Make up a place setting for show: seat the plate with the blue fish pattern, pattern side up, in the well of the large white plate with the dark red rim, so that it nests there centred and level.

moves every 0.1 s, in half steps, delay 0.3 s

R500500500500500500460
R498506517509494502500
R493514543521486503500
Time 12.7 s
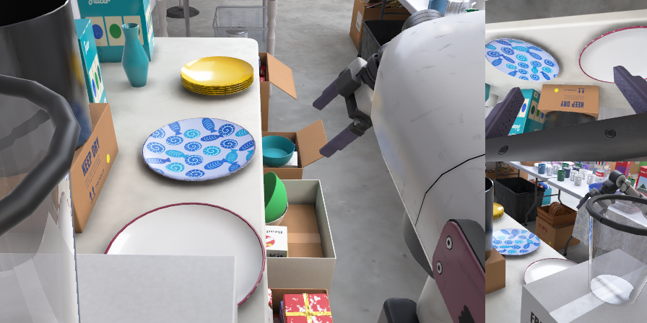C535 R533604421444580520500524403110e639607391

R489520558530482506500
R487524562534480505500
R487526560534480507500
R487530560534480507500
R486532556534480507500
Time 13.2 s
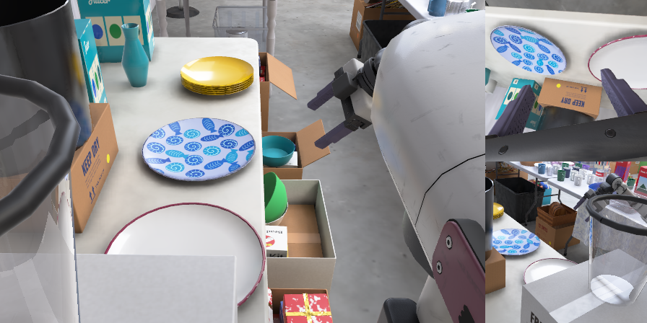C535 R531607429439575526508539408074e639612391

R486534555534480505500
R485534553534480505500
R483536551534480507500
R480538548534478507500
R480540546534478507500
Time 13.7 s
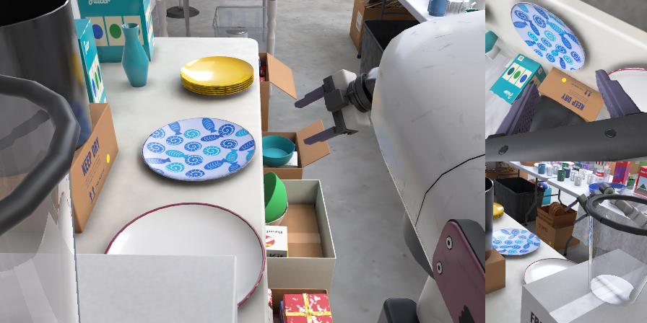C535 R527615444430562535522565428070e636626388

R477542544534480507500
R474542541534480505500
R472542537534480505500
R471544533534480507500
R469542527532480505500
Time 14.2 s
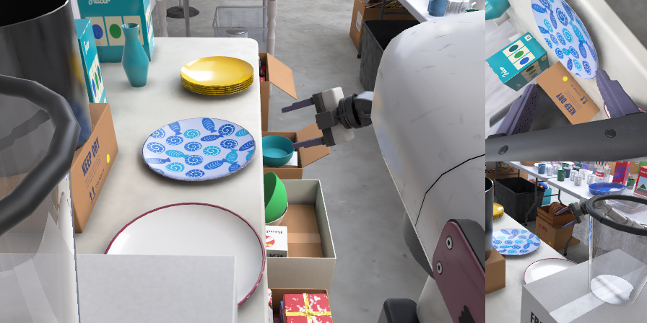C535 R522625457420546538528585456070e631640384

R468538522528482504500
R471532517519488504500
R476530514511494502500
R481522508
R489514505
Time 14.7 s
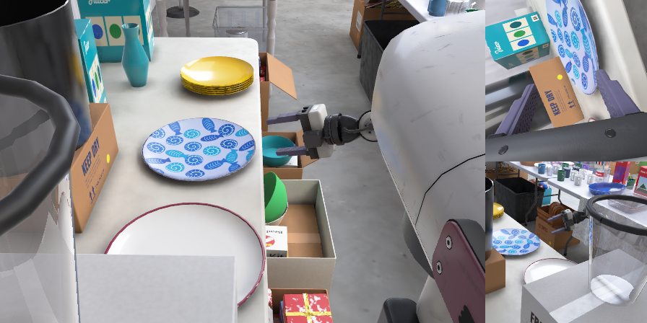C535 R514636465412533534530594486070e624649383

R494506501
hold
hold
R498502502
R486510509
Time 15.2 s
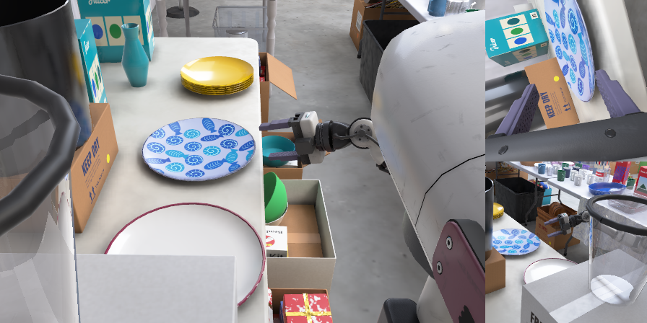C535 R511640466411531534529595489070e620652384

R473520516
R469522515
R474516512
R485508507
R495504503
hold
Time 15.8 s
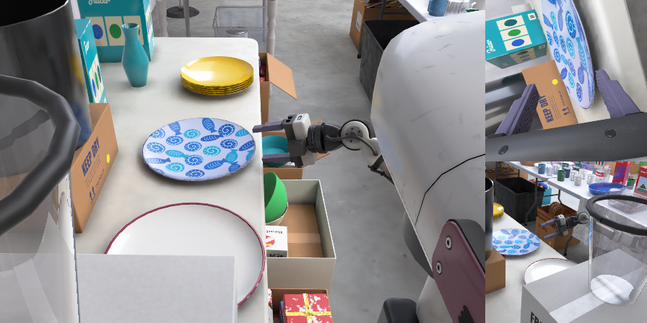C535 R506643469411531533529595489070e617652386

hold
R498502500
R496504501
R494508501
R495508503
R493510504
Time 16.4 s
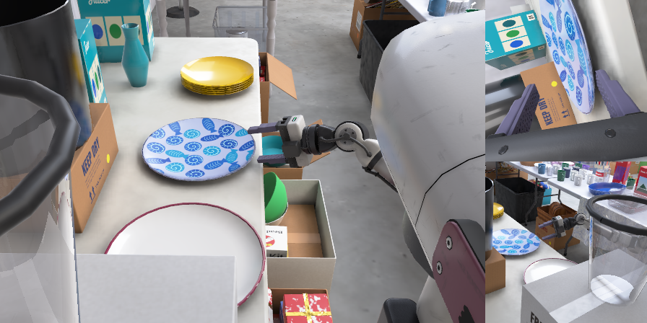C535 R504644470411531534529595489070e616652387

R492508502
R492510502
R494510501
R500500500
hold
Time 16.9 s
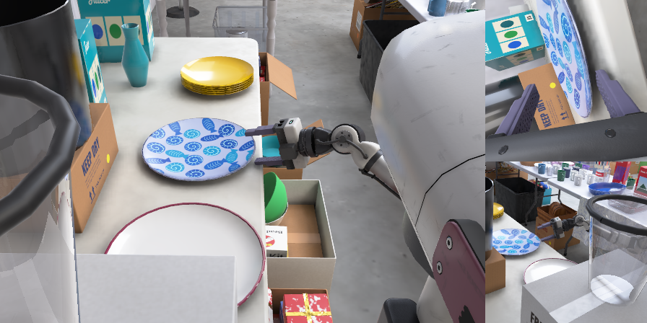C535 R502646470411531534529595489070e614653387

hold
hold
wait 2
R489500505
R477500509
R470500511
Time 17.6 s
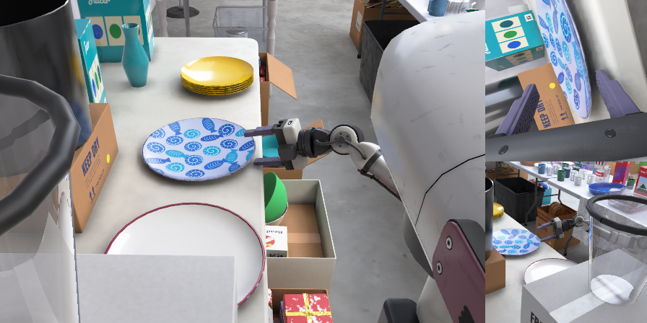C535 R502647470411531534529595489070e614653387

R472500511
R477500509
R483500506500500502460
R490500502500500502460
R496500501500500500460
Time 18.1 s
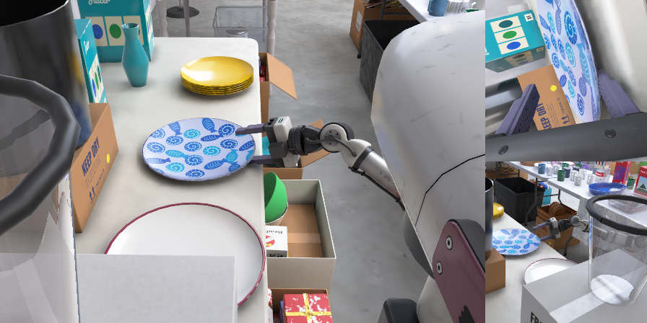C535 R496647473411532533529595489070e611651391

hold
R500500500500500500460
R500500500500500500460
R500500500500500500461
hold
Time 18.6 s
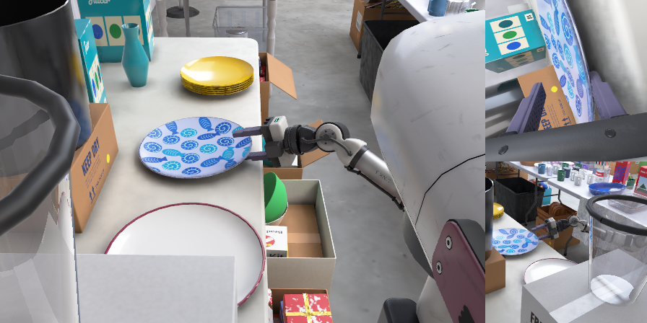C535 R495647473411531533529595489046e610651392

hold
hold
hold
hold
hold
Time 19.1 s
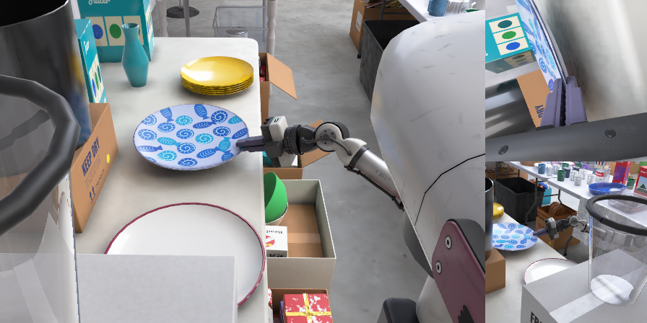C535 R495647473411532533530595488002e610650392

hold
R510484490502494502500
R521470475502488500500
R530458452500482498500
R530458432499478496500
R527460412499474496500
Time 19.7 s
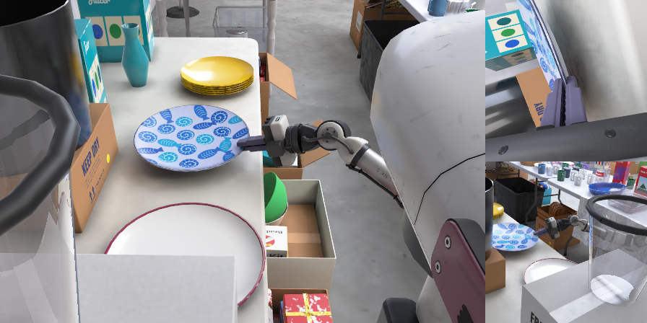C535 R496645472411532531531595490002e610650392

R522466397499470496500
R517474387497470497500
R513480384497470497500
R508486381499468496500
R504490380499468496500
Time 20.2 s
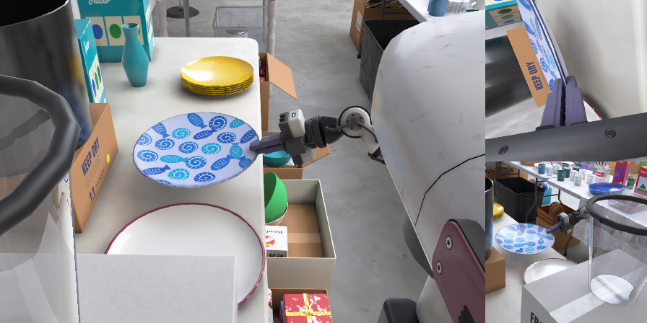C535 R503636451408537510537593497002e619647389

R502496381497468495500
R500500383497470495500
R498502394497472497500
R496504411498476498500
R498506437498484498500
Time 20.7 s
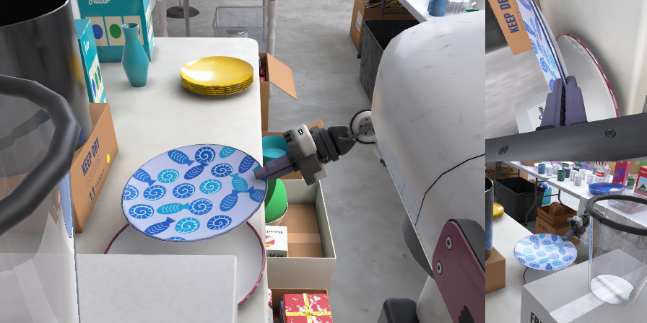C535 R504634420411543484543590506002e625647384

R497504460500490500500
R498502480500494500500
R498500490
R500500498498500502500
hold
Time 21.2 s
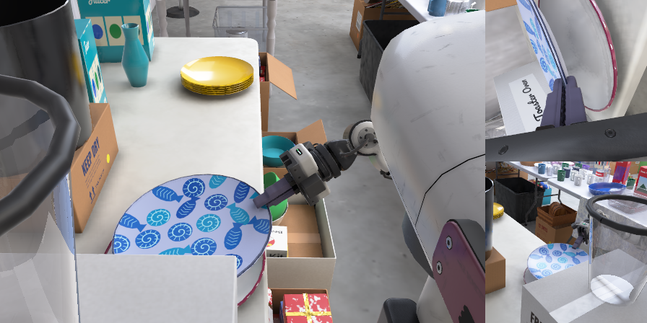C535 R504635403416546470544589513002e626648383

hold
R500498500498500502500
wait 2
R495512497
R490524494
R488534494
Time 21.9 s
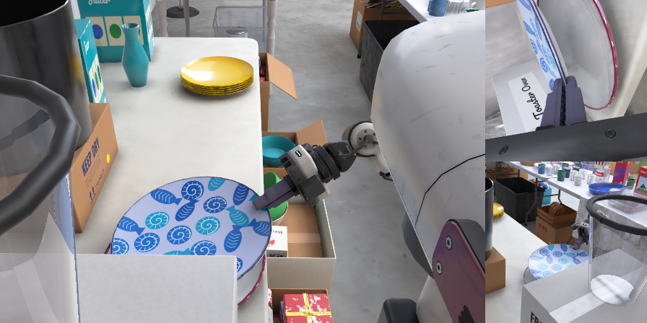C535 R504635402416545469544589512002e625648383

R491536496
R493534495
R497528497
R500520498
R500512500
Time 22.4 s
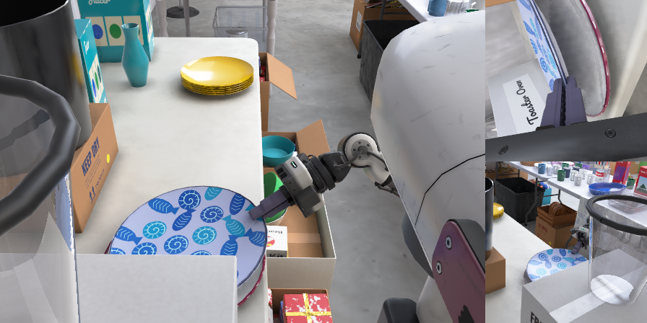C535 R502642401416545469544589512002e624651380

R500506500
hold
hold
R500500500500500498522
hold
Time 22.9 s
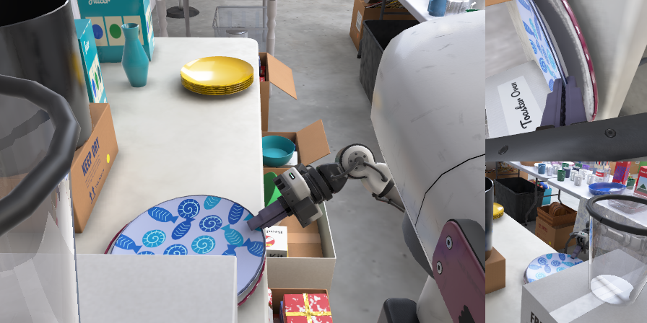C535 R501647401416544469543590512002e624654377

hold
hold
hold
hold
R500500500502500498500
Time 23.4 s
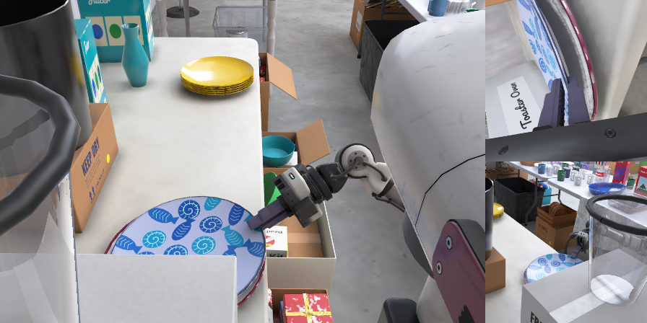C535 R501647401416545469544589512013e624654378

R498502500507498486500e498478527
R496502499510498473500
R493502497512498464500
R493504497514500462500
R495506497514500464500
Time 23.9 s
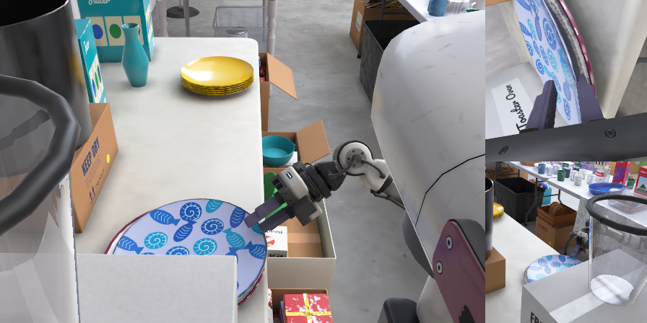C535 R501647401420551470549586515024e624652380

R496504499512500464500
R496504499512498464500
R498504500512498464500
R507502503510500473500
R518496506506500482500
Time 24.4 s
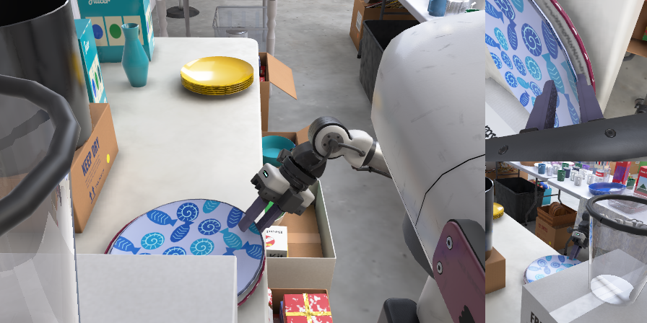C535 R500648400441578477574563524024e620633398

R531486509504500489500
R538470514504500489540
R542446515504500491540
R540424515504498491540
R536408512502498491540
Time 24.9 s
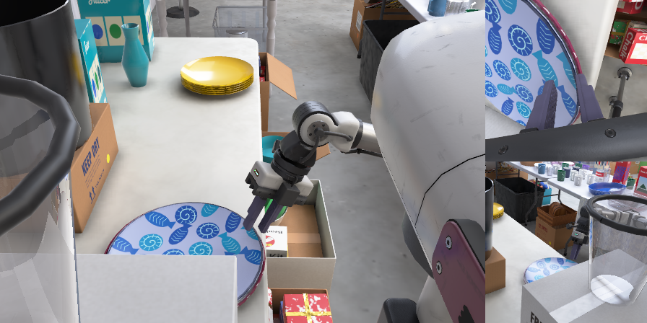C535 R504647402458589483585546528024e615619406

R531404511502500491537
R525414509502500491500
R520428508
R513446505
R509462504500500498500
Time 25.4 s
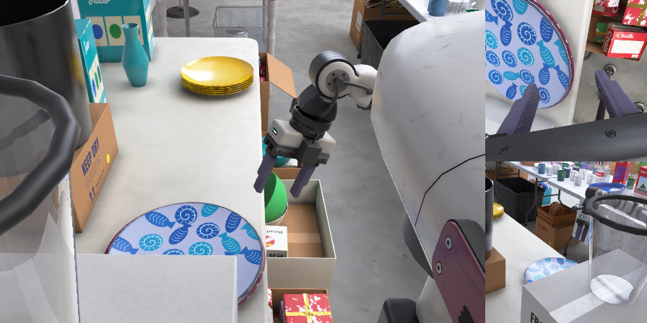C535 R514626405465593486588538529075e619605407

R505482503
hold
hold
R500500500
hold
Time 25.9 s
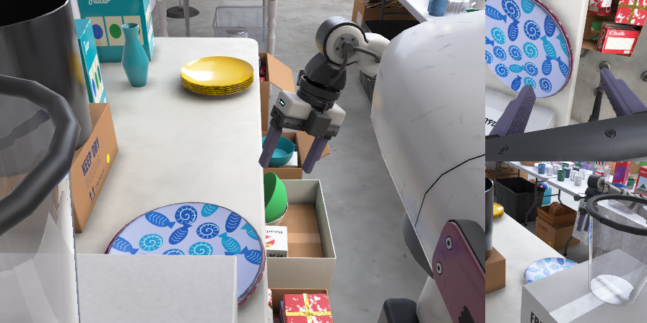C535 R516615406467593486589535530079e618596408

hold
hold
hold
hold
hold
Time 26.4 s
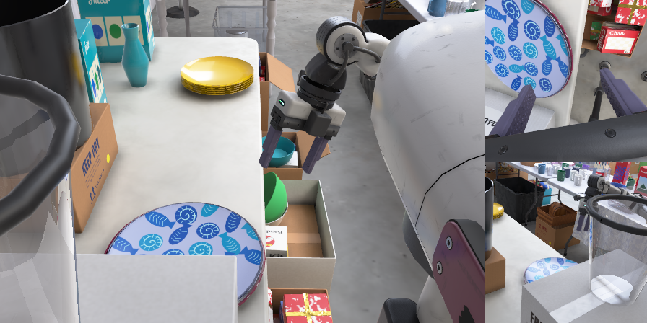C535 R516615406467593485589536530079e618596408

hold
hold
hold
hold
hold
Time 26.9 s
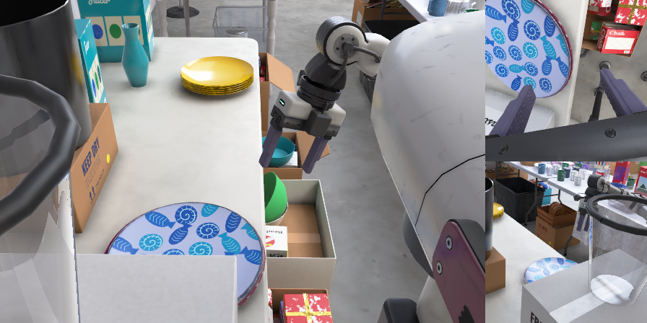C535 R516615406467593485589536530079e618596408

done
